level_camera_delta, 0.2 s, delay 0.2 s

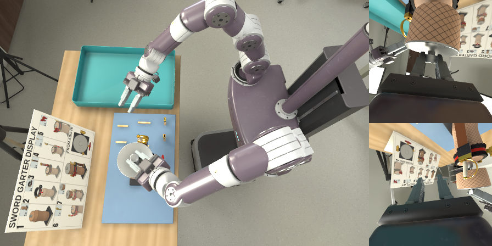R -164 860 377, -48 57 -67, 81 0 -58, 34. L -111 801 166, -63 57 53, -65 0 -76, 29. Base. Camera 1942, 6 94 34, 100 -6 0

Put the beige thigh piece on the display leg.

R500500500 L507500512500501500490 B500500500
